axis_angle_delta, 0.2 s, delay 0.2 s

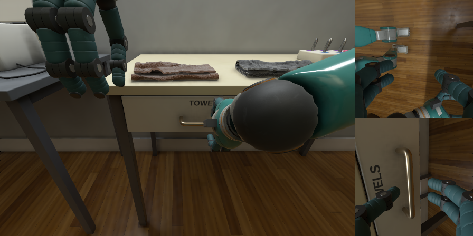R 511 -96 717, 81 0 -58, -58 -1 -81, 40, tips 0 -29 146, 12 28 146, -12 28 146. L 366 85 880, -21 -1 -98, 98 -1 -21, 61, tips 0 40 145, 12 -38 147, -12 -38 147. Base. Head 0 30. Camera 185 0 928, 87 0 -50, 0 -100 0

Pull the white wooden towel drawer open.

right position: 2.6 0.0 -1.0; rotation: 0.57 -0.58 -0.58 0.9; thumb: 0.0 0.0 0.0; index: 0.0 -0.1 0.0; middle: 0.0 0.0 0.0
left gripper: 6.1; thumb: 0.0 0.0 0.0; index: 0.0 0.0 0.0; middle: 0.0 0.0 0.0
head: 0.1 -0.1
